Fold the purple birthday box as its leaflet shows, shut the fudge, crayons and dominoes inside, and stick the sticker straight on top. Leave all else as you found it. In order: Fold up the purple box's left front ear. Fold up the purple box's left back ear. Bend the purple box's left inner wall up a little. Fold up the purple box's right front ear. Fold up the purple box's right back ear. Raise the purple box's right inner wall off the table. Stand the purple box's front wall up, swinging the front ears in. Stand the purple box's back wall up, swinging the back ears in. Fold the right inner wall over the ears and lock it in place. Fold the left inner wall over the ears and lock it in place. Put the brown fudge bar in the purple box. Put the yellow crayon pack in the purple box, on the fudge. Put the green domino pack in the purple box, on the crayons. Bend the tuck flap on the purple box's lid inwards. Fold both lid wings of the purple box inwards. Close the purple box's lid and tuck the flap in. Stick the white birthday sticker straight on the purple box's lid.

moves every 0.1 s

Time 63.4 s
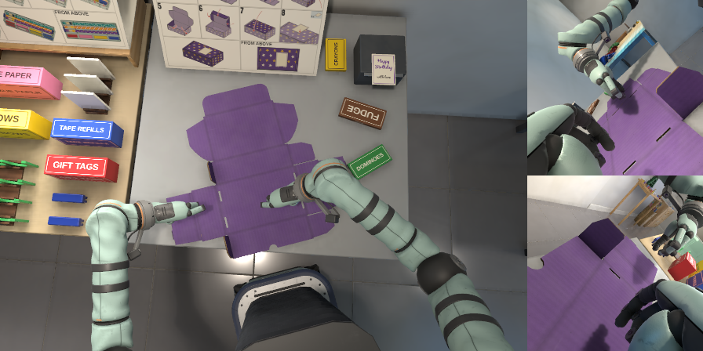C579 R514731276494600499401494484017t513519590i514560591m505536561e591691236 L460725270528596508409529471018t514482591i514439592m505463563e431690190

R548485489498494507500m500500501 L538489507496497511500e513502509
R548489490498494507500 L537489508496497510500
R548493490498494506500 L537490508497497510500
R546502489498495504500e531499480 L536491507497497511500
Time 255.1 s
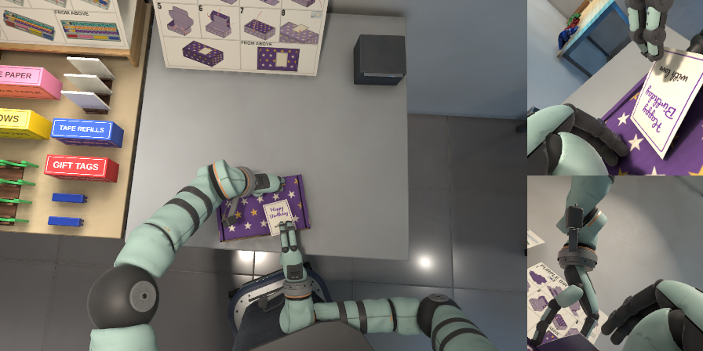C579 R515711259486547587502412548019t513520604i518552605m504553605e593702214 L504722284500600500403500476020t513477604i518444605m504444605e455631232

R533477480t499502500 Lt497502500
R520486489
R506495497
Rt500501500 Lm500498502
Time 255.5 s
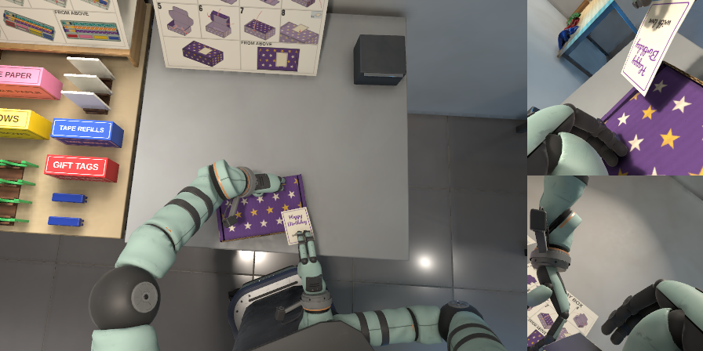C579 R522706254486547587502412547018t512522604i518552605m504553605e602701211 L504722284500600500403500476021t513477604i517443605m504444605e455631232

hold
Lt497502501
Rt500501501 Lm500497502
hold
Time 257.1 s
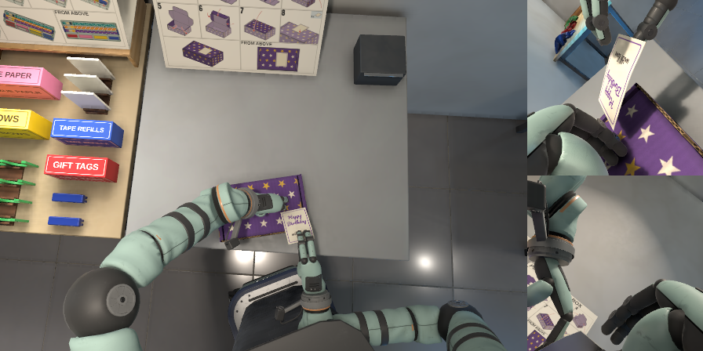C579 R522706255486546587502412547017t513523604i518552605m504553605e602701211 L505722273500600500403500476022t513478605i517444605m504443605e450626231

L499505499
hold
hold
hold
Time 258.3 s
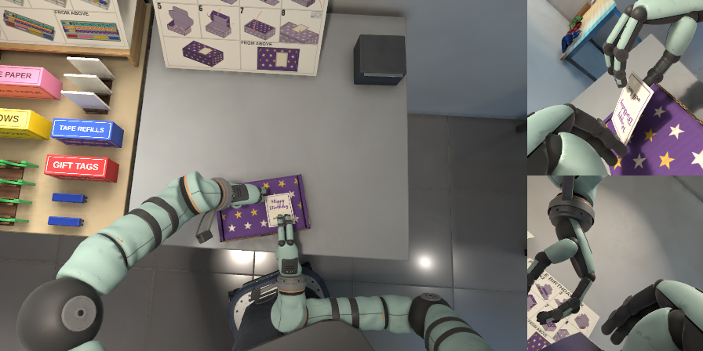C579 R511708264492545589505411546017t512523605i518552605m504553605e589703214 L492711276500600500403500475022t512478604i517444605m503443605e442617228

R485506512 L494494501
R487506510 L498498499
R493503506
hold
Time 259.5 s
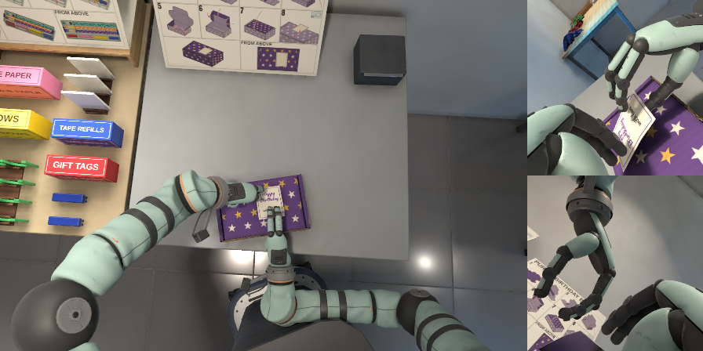C579 R506711268492546589505411546017t513523604i518552605m504553605e583703216 L491710276500600500403500474022t513478604i517444605m503443605e441616228

hold
hold
Rt500500501
Rt499500501
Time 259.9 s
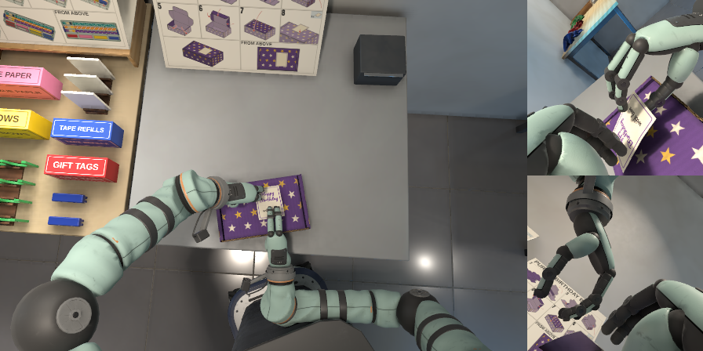C579 R506711268492546589505411546017t513523604i518552605m504553605e583703216 L491710276500600500403500474022t513478604i517444605m503443605e441616228

hold
hold
hold
R500504499e499499503 L507501499
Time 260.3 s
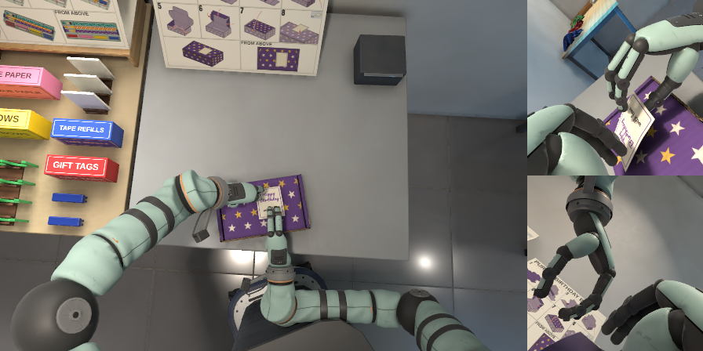C579 R506711268492546589505411546017t512523605i518552605m504553605e583703216 L491710276500600500403500474022t513478604i517444605m503443605e441616228

R499509498500499500500 L514504499
R499509498 L519507500
R500509497 L522508500
R501508496 L522509500
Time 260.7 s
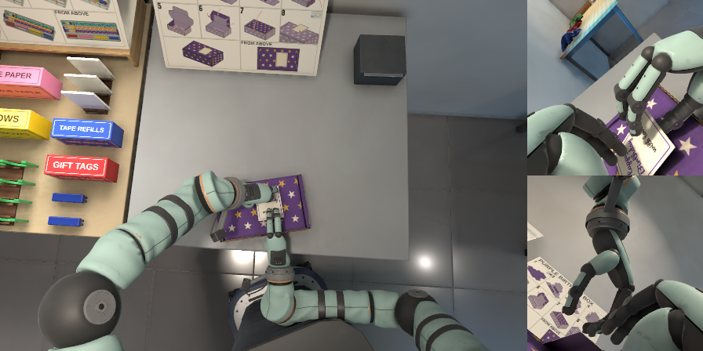C579 R506716268491545589505411546017t512523605i518552605m504553605e582703216 L500714277500600500403500474022t513478604i517444605m503443605e446619230

R501507496 L519510500500499500500
R500504498 L512512499
L504514499
L500512499
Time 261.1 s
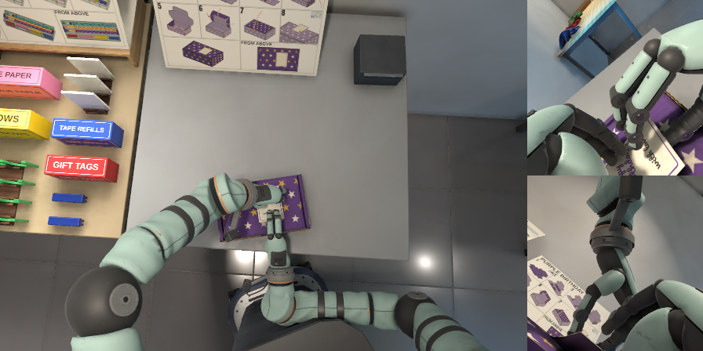C579 R506718267491546589505411546017t512523605i518552605m504553605e582703215 L504720277500600499404500473022t513478604i517444605m503443605e451624232

Rt500499500 L500509499
L501508499
L500507499
Lt498499500
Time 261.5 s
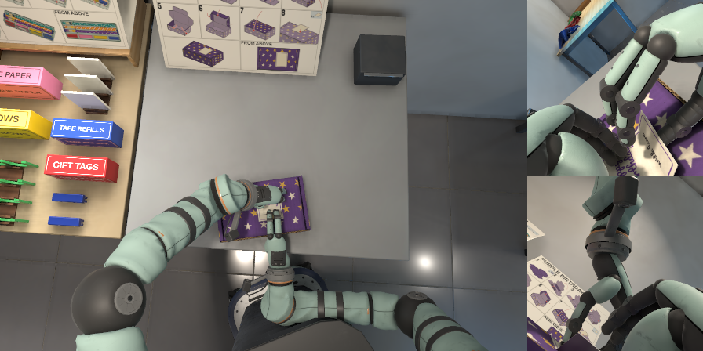C579 R506718267491545589505411546020t512520605i518552605m504553605e582703215 L504722277500600500404500473022t514479604i517444605m503444605e451627232

Rt500503499 L499506499i501499500m501500501
Rt500504499 Lt498498500
hold
Rt500504499 Lt498496499i500501500
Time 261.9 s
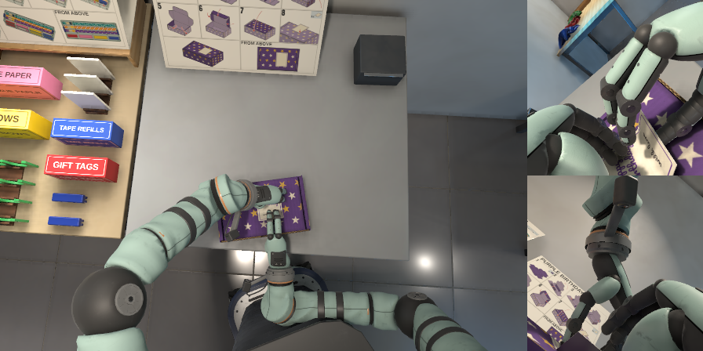C579 R506718267491545589505411546019t512521605i518552605m504553605e582703215 L504722277500600500404500473022t514479604i518444605m504444605e452627232

R500498497 Lt499493498i499504499m500501500
R501498496t500504499 Lt499490498i499505499m500502500
R501497495 Lt499490498i499505499
R501497494t500505499 L499506498t500491498i500504499m500502500
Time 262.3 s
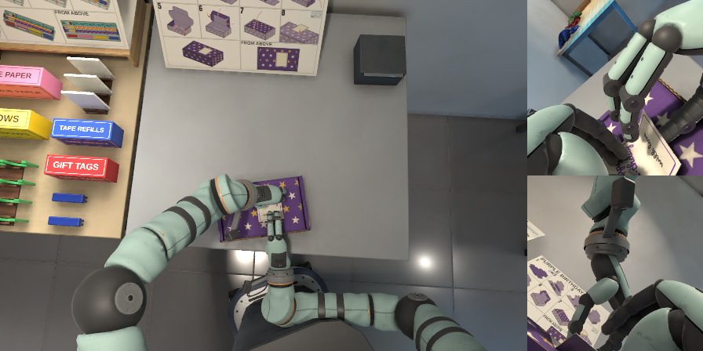C579 R506718266491546589505411546020t513520605i518552605m504553605e582703214 L505722277500600500404500474013t514472603i517448604m504445604e451627232

R500497494 Lt500495499
R500496494t500506499 Lt500499500i500501500
Lt499503501i500498501m500499501
R500497496t500506499 Lt499504502i500497502m500498502
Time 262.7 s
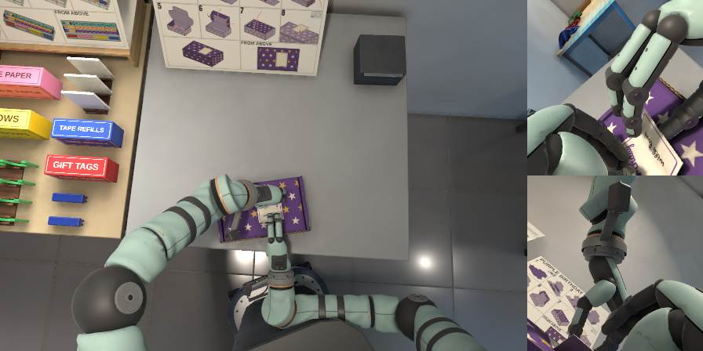C579 R506717265491545589505411546018t513522605i518552605m504553605e582704214 L505723277501600500404501474008t514469602i517449603m504447603e451628232

Lt499505502i500496502
Rt499506499 Lt499506502
Lt499507501i500495501
R500498496t499504499
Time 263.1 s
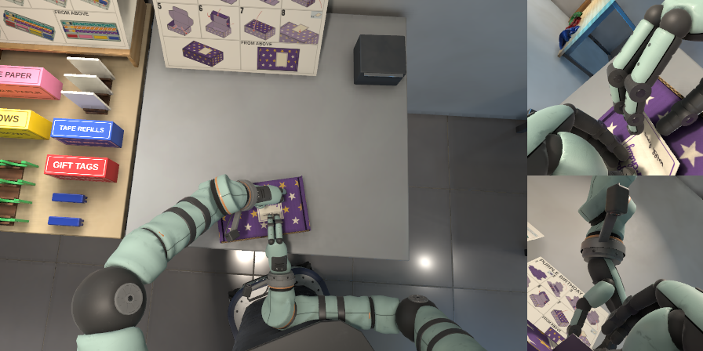C579 R506717264491545589505411546014t512526604i518552605m504553605e582704213 L505722277501600500404501473010t514470603i517449604m504446604e451628232

R501499495t500499500 Lm500497501
R501499495t500499500 Lt499506502
R500499495
R500499495 Li500495502
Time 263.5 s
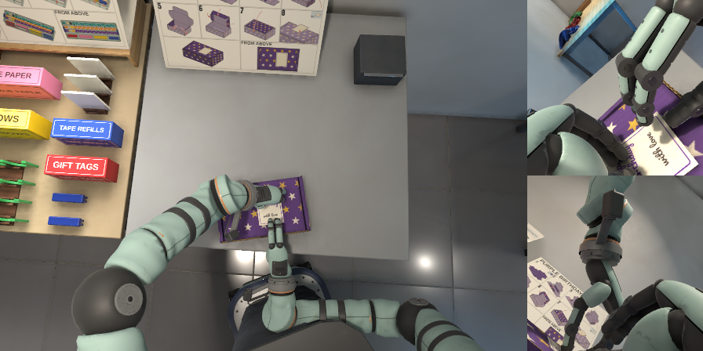C579 R507717262491546589505411546014t512526604i518552605m504553605e583704212 L505722277500600500404500473011t514471603i517448604m504446603e451628232

R501498495
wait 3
R500499500
hold
R499499500
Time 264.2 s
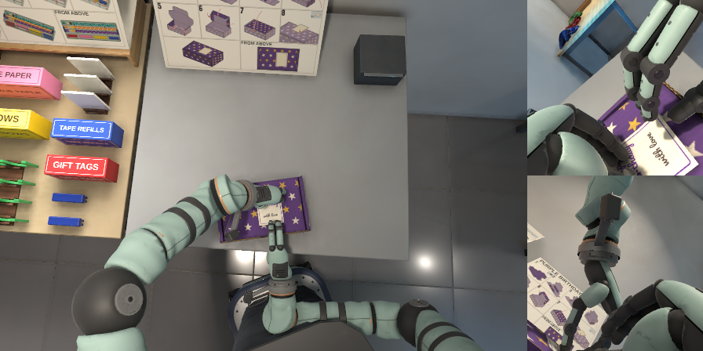C579 R507717261491546589505411546014t512526604i518552605m504553605e583704211 L505722277501600500404500473011t514471603i517449604m504446604e451628232

hold
R500499500
hold
hold
R507491490t500494500i500507500m500506500 L500499498500502501500
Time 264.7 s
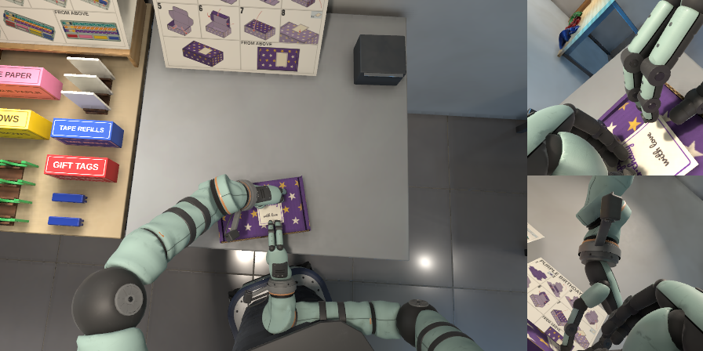C579 R507716260491546589505411546015t512526604i518553605m504553605e583704211 L504722277500600500403500474012t514471603i517448604m504445604e451628232

R515483482t500488500i500512500m500512500e519500496 L501493496500503501500
R529480486t500484500i500516500m500515500 L502491489500502500500
R542478493t500482500i500517500m500517500 L503492482500501500500t500503500
R547477496m500512500 L504495478500501500500t500502500m500500501
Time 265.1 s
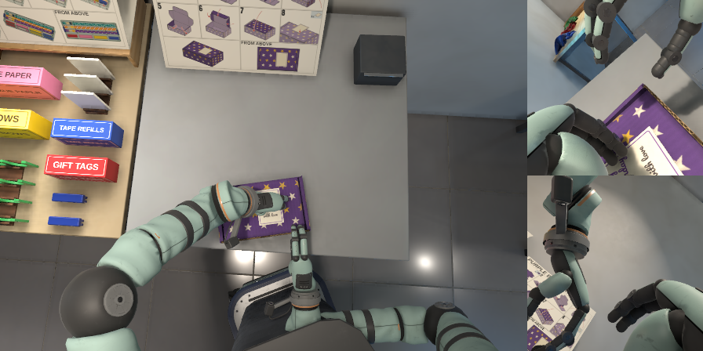C579 R521708256491546588505412547051t512508604i518572605m503571605e596703210 L505720272500600500403500477021t513477604i517444606m504444605e450623231

R548477497501500500500e547484503 L503499479
R548477498e547480503 L501504487
R548477499m500501500e547476500 L500507496
R548478499e546472497 L500507499
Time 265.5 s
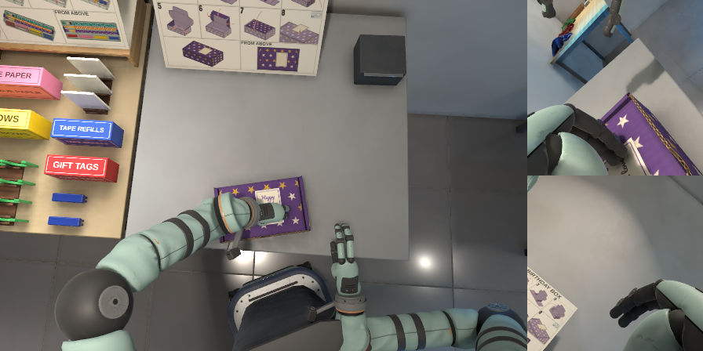C579 R543698255490546588504412547060t512503604i518575605m503575605e618694210 L506722267500600500403500477021t513478604i517444606m504444605e448623231

R544479498e542470496 L500506499
R527486498e525481498 L499505498
Li501498500m499499500
Lm499498500
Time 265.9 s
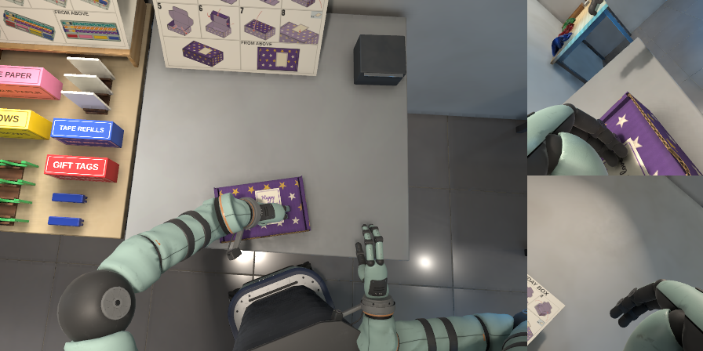C579 R553693255490546588505412546060t512503604i518575605m503575605e630685209 L506722267500600500403500477021t512478604i518444605m503444605e448624231

Lm500498501
hold
Li500498500
L499500500
L499492503
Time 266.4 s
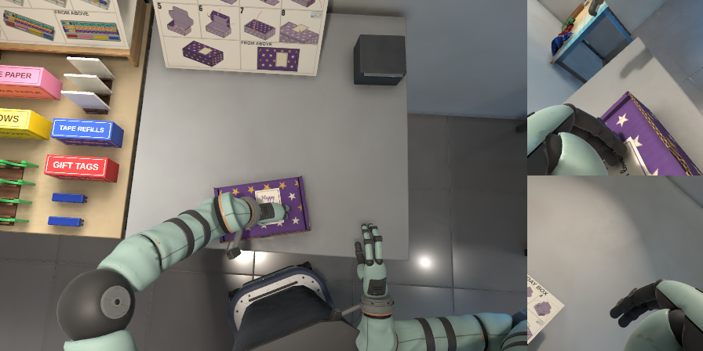C579 R552694255491546589505411546060t512503604i518575605m503575605e629686209 L506722268500600500403500477022t513478604i518442605m504443605e448624231

L498489512i500500501m500498501
L496492524i500501500m499500500
L496498527m500501500
L496502522
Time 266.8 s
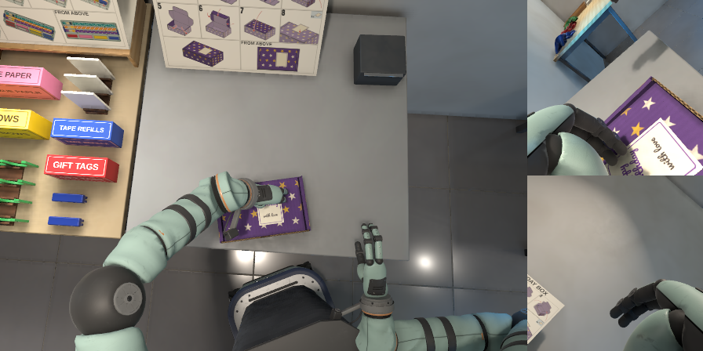C579 R552693255491546589505411546060t512503604i518575605m503575605e630686209 L505720278500600499403500477022t513478604i518443605m503443606e452625232

L497506513
L499508505
L500506500
L498505499
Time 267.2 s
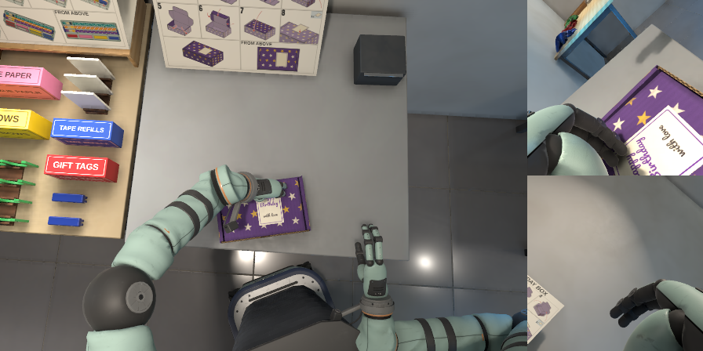C579 R553693254491545589505411546060t512503604i518575605m503575605e629685209 L505722281500600500403500477022t513478604i518443605m504445605e454629232

hold
Lm500498500
Lm500498501
L499499499t500506500i500493500m500491501
L499488499t500514500i499486500m499484501
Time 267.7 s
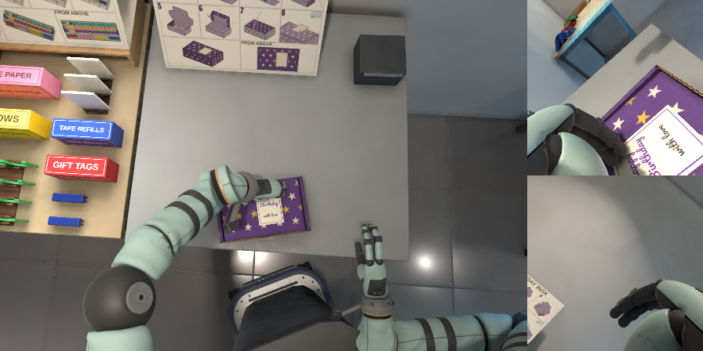C579 R552694255491546589505411546060t512503604i518575605m503575605e629686209 L504722281500600500403500477024t513479604i518442605m504443605e454629232

L492477495t500520500i499482500m499476500
L482472487t500514500i500487500m500486499
R500498497 L472474481i500494500m500495500
L466478478t500502500
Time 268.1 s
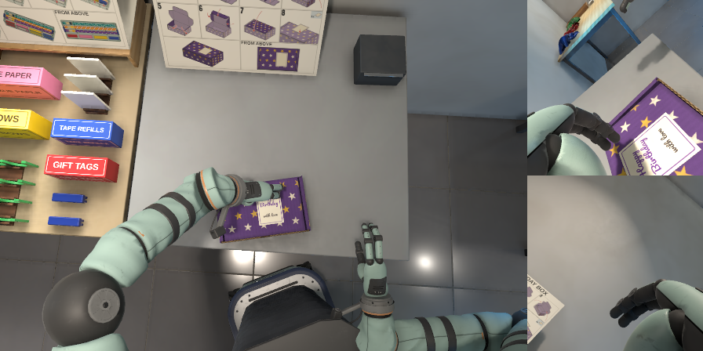C579 R553693255491546589505411546060t512503604i518575605m503575605e630685209 L497712277500600500403500477060t513497604i517424605m503423605e445617230

L463480477
L462480476
L462480476
L462480476
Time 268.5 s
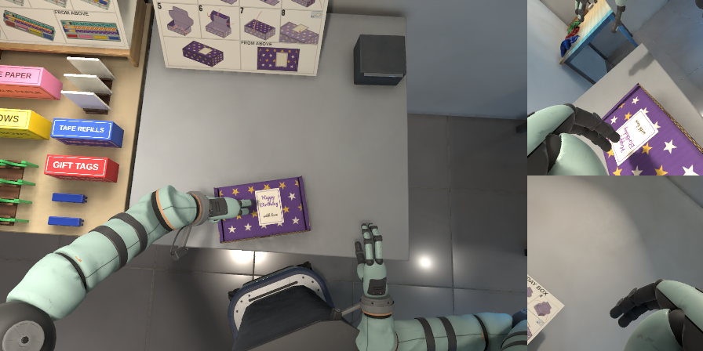C579 R552693255491546589505411546060t512503604i518575605m503575605e630685209 L481703267500600501403500477060t513497605i517424605m503424606e430607221

L462481476
L462480476
L462480476
L463481476
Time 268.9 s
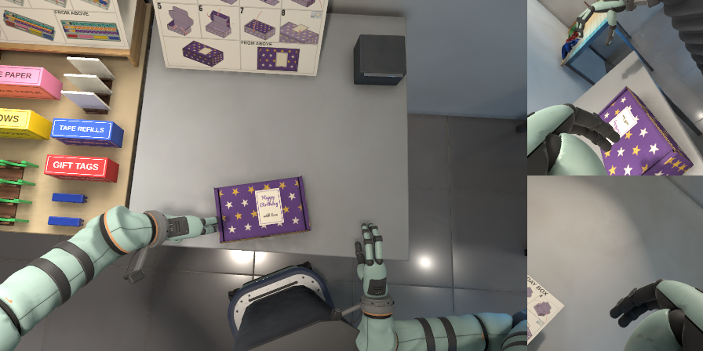C579 R552693255491545589505411546060t512503604i518575605m503575605e630685209 L464695257500600501403500477060t513497605i517424605m503424606e418599209

L472485481
L487492491
hold
hold
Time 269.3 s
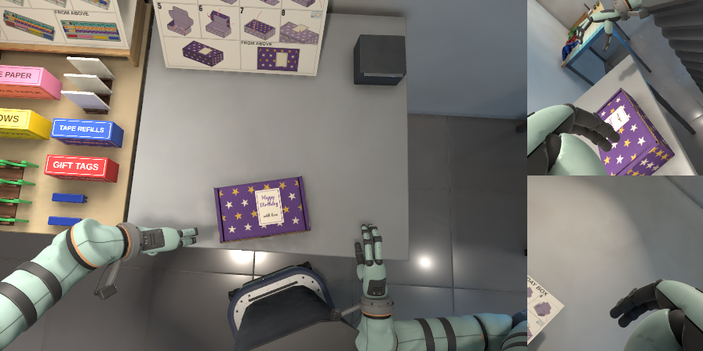C579 R552693255491545589505411546060t512503604i518575605m503575605e630685209 L456692252500600500403500477060t513497605i517424605m503424606e414596203

hold
hold
L500499498
hold
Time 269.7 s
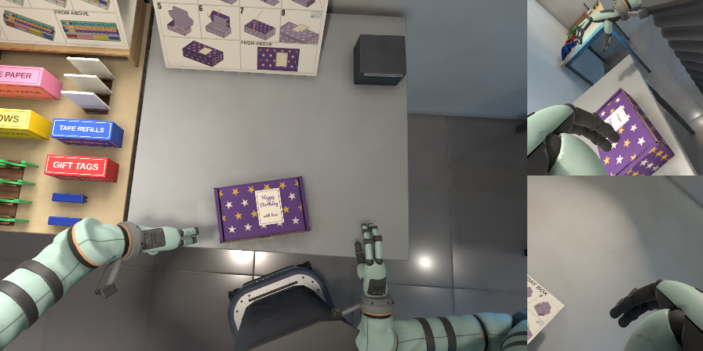C579 R552693255491546589505411546060t512503604i518575605m503575605e630685209 L456692252500600500403500477060t513497605i517424605m503424606e414596203

hold
hold
hold
hold
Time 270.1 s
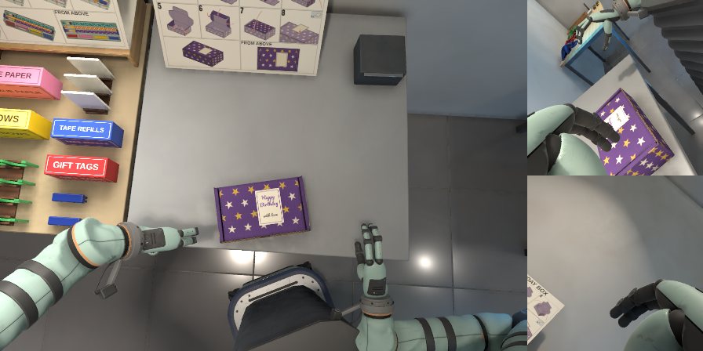C579 R552693255491546589505411546060t512503604i518575605m503575605e630685209 L456692252500600500403500477060t513497605i517424605m503424606e414596203

hold
hold
hold
hold
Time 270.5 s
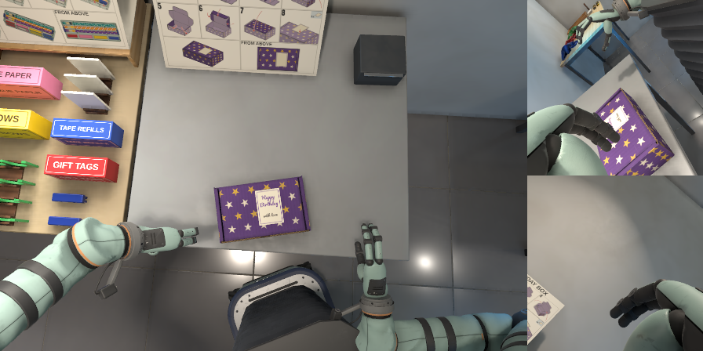C579 R552693255491546589505411546060t512503604i518575605m503575605e630685209 L456692252500600500403500477060t513497605i517424605m503424606e414596203

done
